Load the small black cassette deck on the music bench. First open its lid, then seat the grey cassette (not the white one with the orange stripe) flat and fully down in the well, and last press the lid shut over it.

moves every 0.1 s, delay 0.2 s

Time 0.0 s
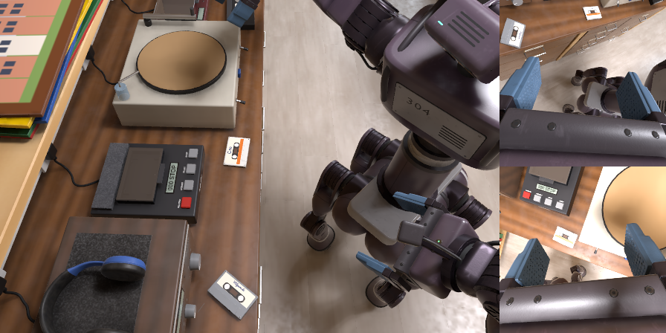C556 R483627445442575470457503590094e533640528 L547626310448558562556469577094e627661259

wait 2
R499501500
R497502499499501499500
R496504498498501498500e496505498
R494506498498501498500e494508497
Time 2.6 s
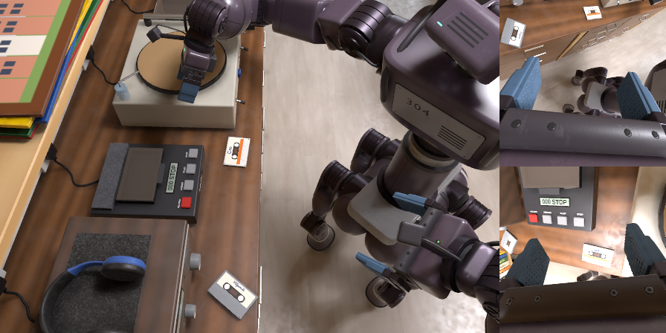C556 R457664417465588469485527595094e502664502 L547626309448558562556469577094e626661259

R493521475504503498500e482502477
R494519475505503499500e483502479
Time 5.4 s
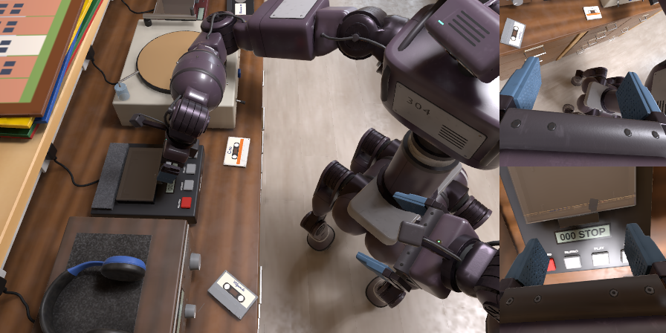C556 R447691383459591501502500600094e479661468 L547626310448558562556469577094e627661259

R497518499
R497513500500500499500
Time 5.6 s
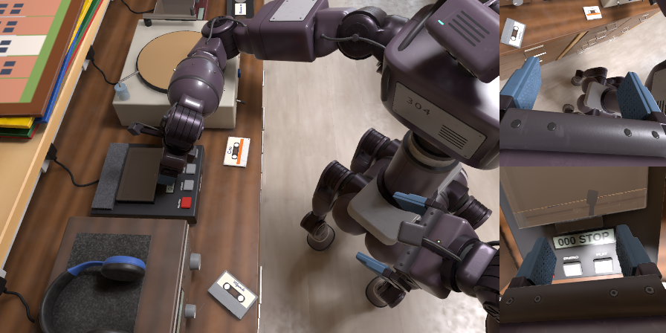C556 R446697383464593501502500600074e479663467 L547626309448558562556469577094e627661259

R498507500
hold
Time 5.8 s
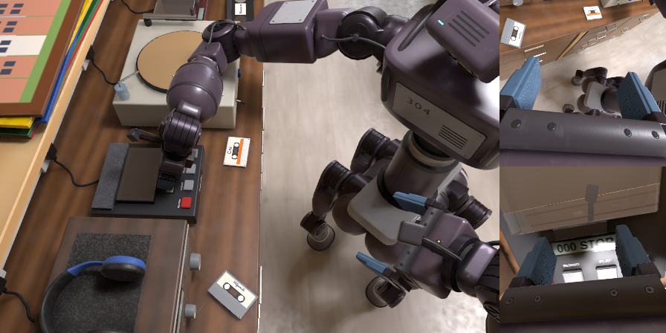C556 R445701382466594501503500600074e479665466 L547626310448558562556469577094e627661259

hold
R500500500500500500481
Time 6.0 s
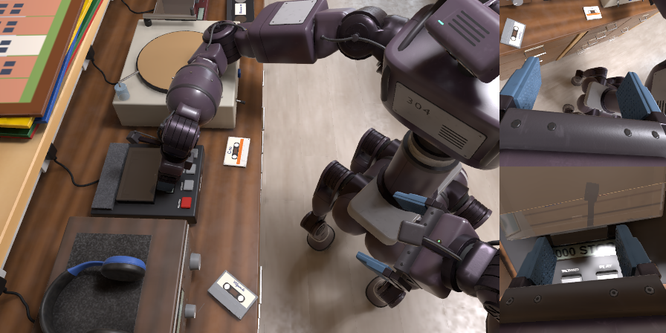C556 R444703382466594501503500600074e480666466 L547626310448558562556469577094e627661259

hold
hold
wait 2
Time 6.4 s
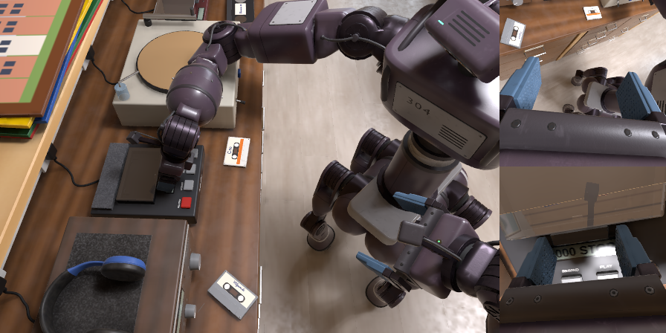C556 R444703382466594501503500600074e480666466 L547626310448558562556469577094e627661259

hold
R500500501
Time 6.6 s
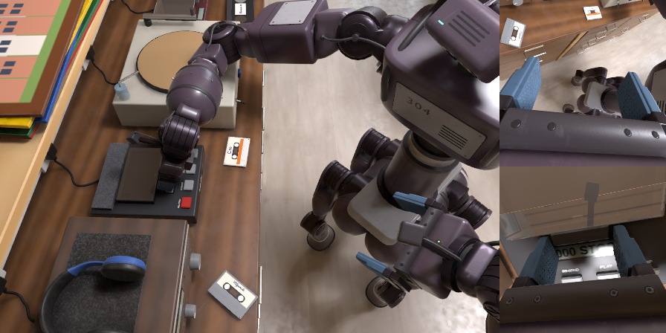C556 R444703382466594501503500600062e480666466 L547626310448558562556469577094e627661259

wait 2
R500495501
R499489501
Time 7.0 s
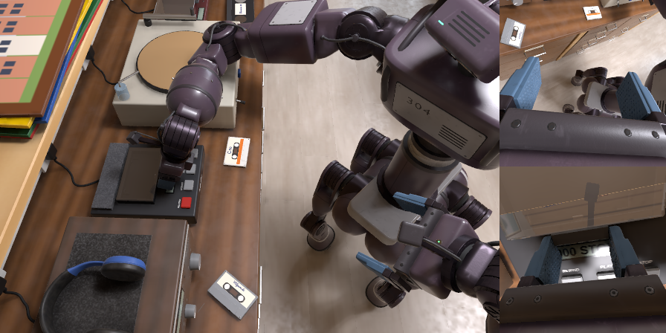C556 R444703382466594501503500600060e480666466 L547626309448558562556469577094e627661259

R498483501
R496479501
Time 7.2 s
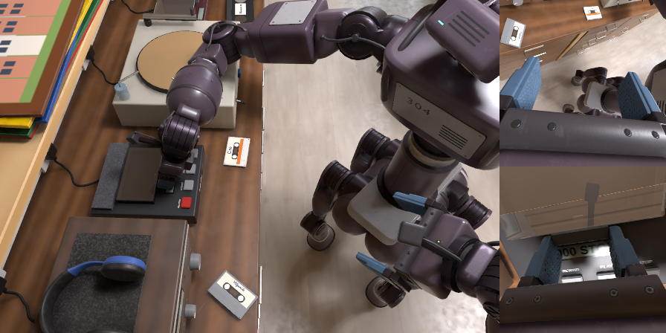C556 R444703382466594501503500600060e480666466 L547626309448558562556469577094e627661259

R493476501499500501505
R490475501
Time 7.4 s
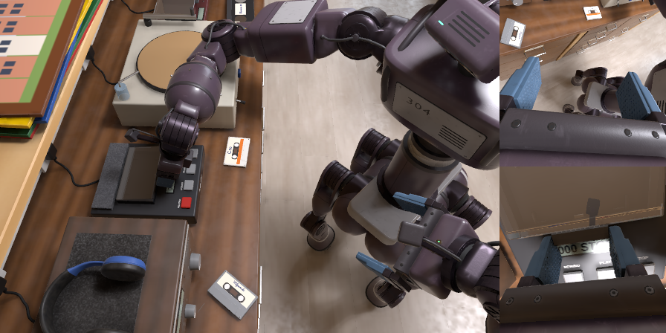C556 R444700382467594501503500600060e479664466 L547626309448558562556469577094e627661259

R487476501
R484477501
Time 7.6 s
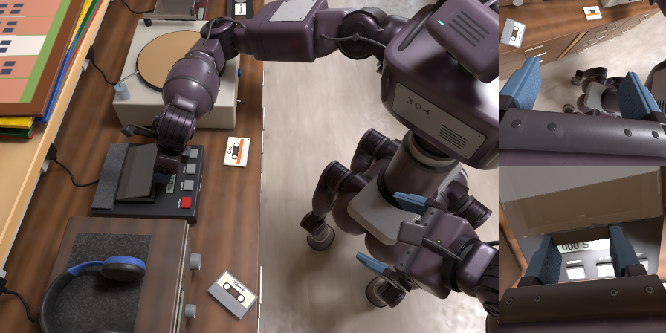C556 R443695382466594501503500600060e478662466 L547626310448558562556469577094e627661259

R482480501
R480482502
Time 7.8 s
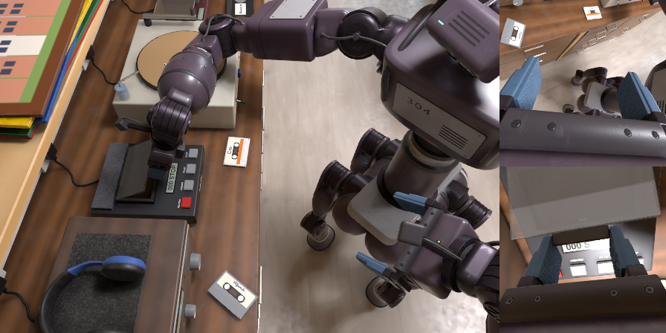C556 R440690382466594501503501600060e477659465 L547626310448558562556469577094e627661259

R478485502
R478487502
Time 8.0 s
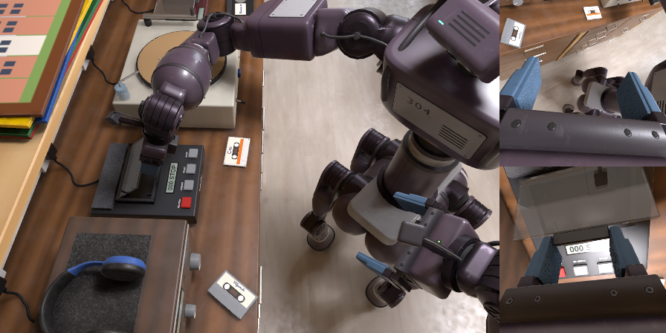C556 R437685382466594501503500600060e476657464 L547626309448558562556469577094e627661259

R479490502
R480493502
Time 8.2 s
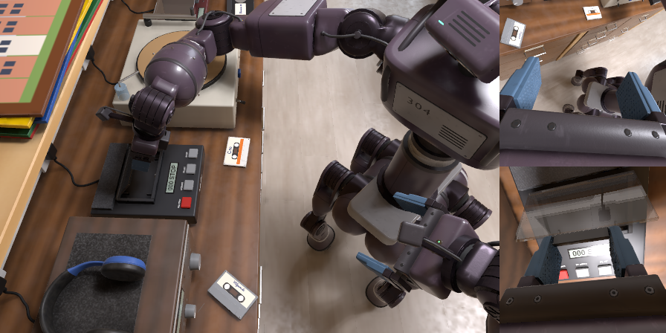C556 R432682382466594501503500600060e475655463 L547626309448558562556469577094e627661259

R482496502
R486498502500500501500
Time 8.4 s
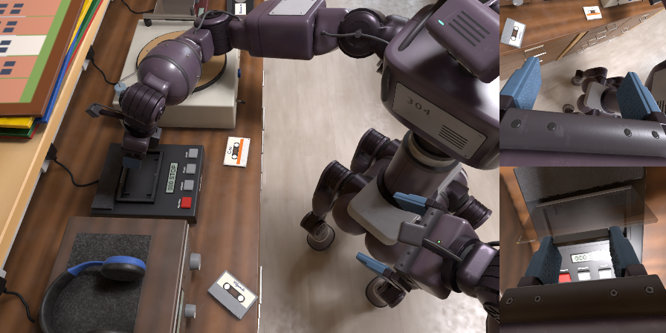C556 R428680383467594501503500600060e475654462 L547626309448558562556469577094e627661259

R490499501
R493500501
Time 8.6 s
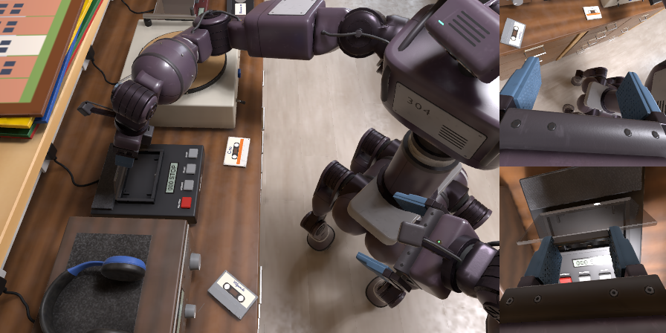C556 R424678383466594500502500600060e474654460 L547626309448558562556469577094e627661259

hold
hold
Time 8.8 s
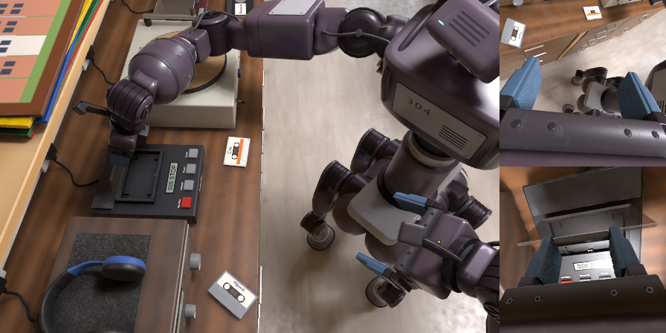C556 R422678383466594501502500600060e474653460 L547626309448558562556469577094e627661259

hold
R500501501500500500512
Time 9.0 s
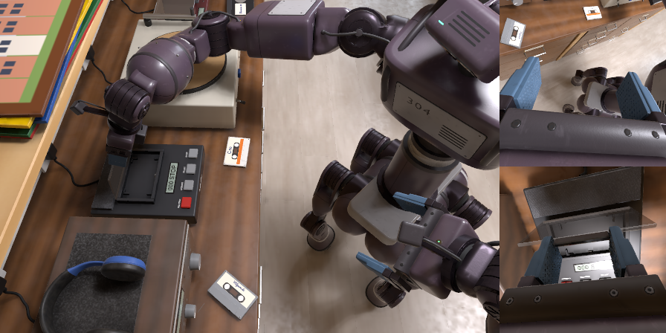C556 R421678383466594501502500600060e474653459 L547626309448558562556469577094e627661259

hold
hold
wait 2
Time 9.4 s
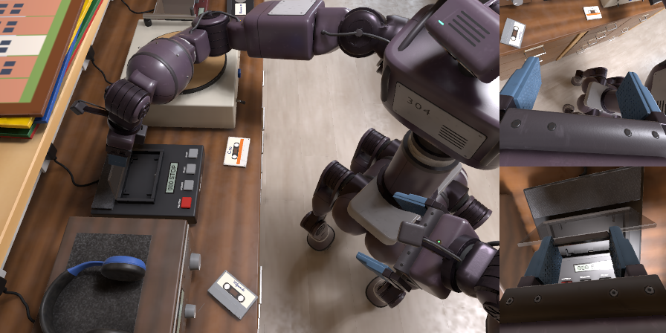C556 R421678383466594501502500600060e474653459 L547626309448558562556469577094e627661259

hold
R508498498500500500512
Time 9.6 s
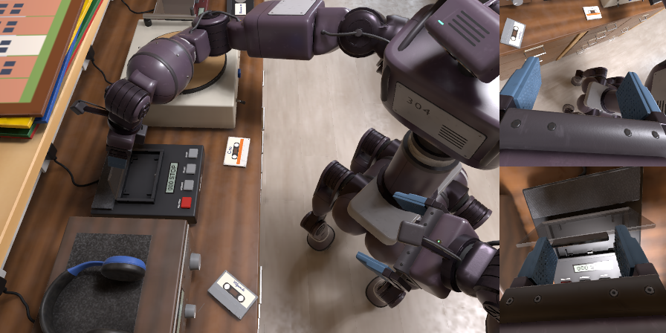C556 R421678383466594501502500600072e474653459 L547626310448558562556469577094e627661259

R522495496
R533493494499505500500
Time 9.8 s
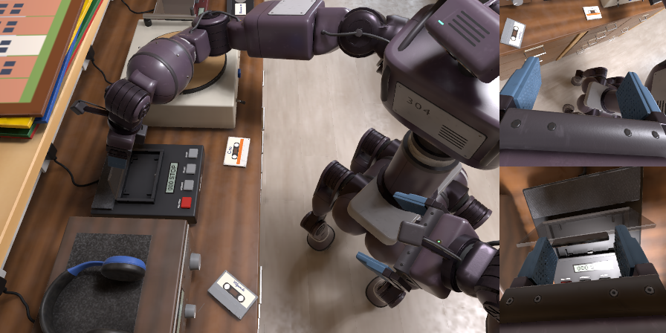C556 R422678383466594501502500600078e474653459 L547626310448558562556469577094e627661259

R538491493496514500500
R536492493493523500500e499497501
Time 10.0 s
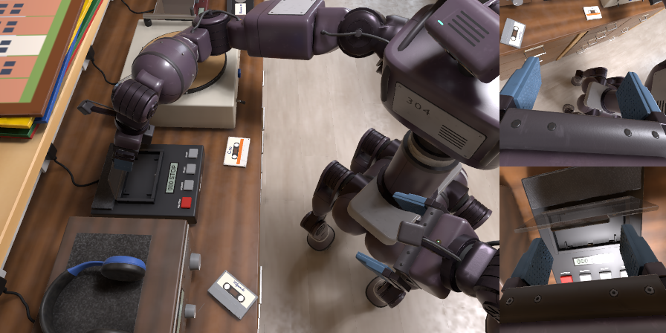C556 R428677382466594501503500600084e474653460 L547626310448558562556469577094e627661259

R532494493491528500500e497485501
R528496492491531500500e496478500
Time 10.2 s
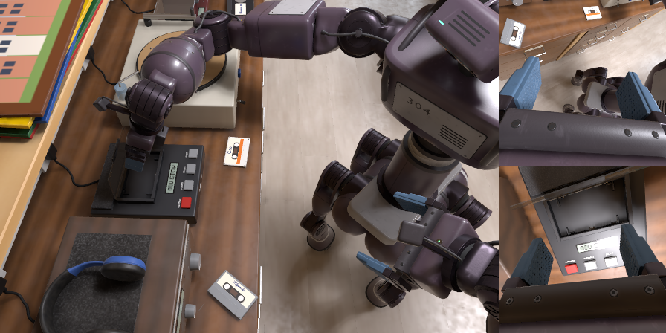C556 R436675380465594502516504599084e474654461 L547626310448558562556469577094e627661259

R526496491491532500500e495479495
R525498489491532500500e495485491
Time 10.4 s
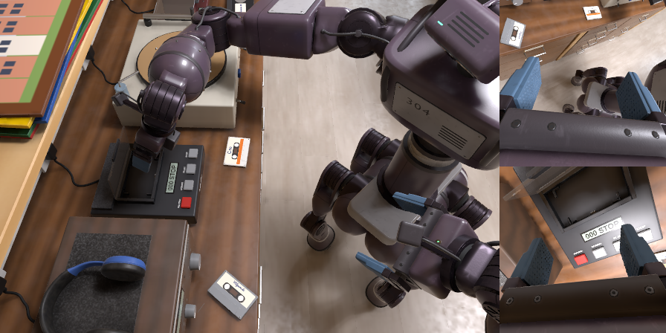C556 R442674379465594503537511592084e474651461 L547626310448558562556469577094e627661259

R524500486490532500500e495487488
R523500484490531501500e495489485
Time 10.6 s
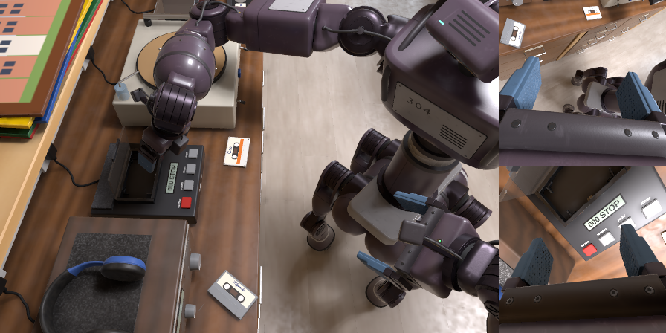C556 R448673377466594505558517580084e473646460 L547626310448558562556469577094e627661259

R522500483491531501500e494490482
R520503481491532501500e494490479
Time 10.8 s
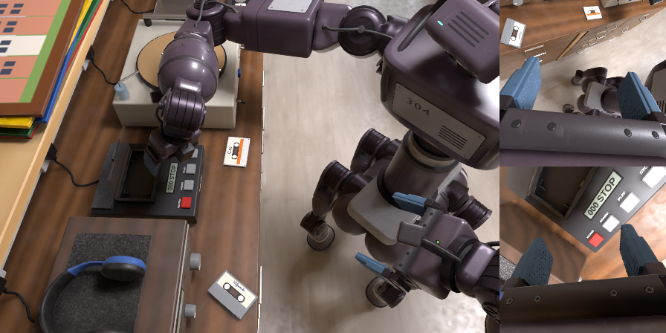C556 R453673374467594506575522563084e472644458 L547626309448558562556469577094e627661259

R518504480491532502500e495491477
R518504479491531502500e496490476
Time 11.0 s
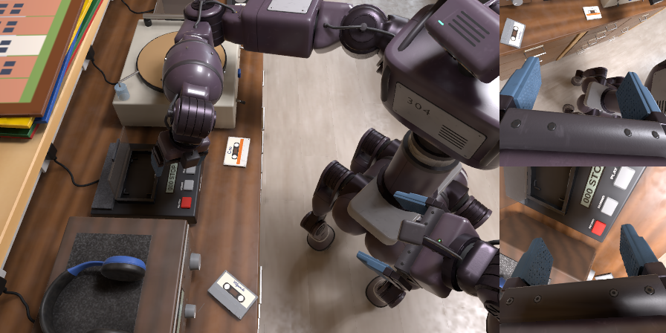C556 R457673370467594508587527542084e470642454 L547626310448558562556469577094e627661259

R517504479491531502500e496491475
R515506478491532503500e497493473
